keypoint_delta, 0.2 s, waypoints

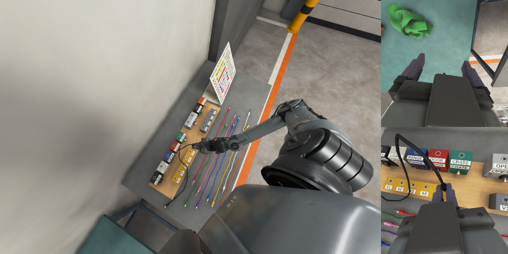R 28 853 196, -71 70 13, 17 -1 98, 13. L -447 753 -495, 0 100 0, 71 0 71, 94. Base. Head -45 68. Camera 976, 0 93 37, 100 0 0

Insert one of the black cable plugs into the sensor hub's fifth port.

R487542470486480525484481500 L500500500500499500500499500 B500500500 E501500
